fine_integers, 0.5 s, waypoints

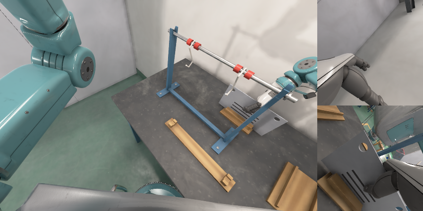R 509 -364 839, 20 23 -95, -70 72 3, 0, tips 15 42 123, 22 54 125, 4 55 124. L 521 91 1438, 63 -78 2, -75 -62 -22, 96, tips 15 12 123, 21 -106 124, 4 -106 125. Base. Camera 159 6 1305, 58 5 -81, 9 -100 0
50859,-36408,83943,-10670,26491,2075,0,1500,4218,12319,2221,5420,12524,448,5465,12421,52064,9109,143751,16308,-10111,18547,9600,1514,1194,12311,2122,-10563,12425,408,-10617,12530,0,0,0

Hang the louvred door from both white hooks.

50775,-36247,86268,-10659,26474,2078,0,1852,6511,11224,2073,4081,11935,485,4431,11893,52039,9140,143755,16305,-10109,18550,9600,1513,1192,12312,2123,-10561,12426,408,-10614,12531,-4,32,-1
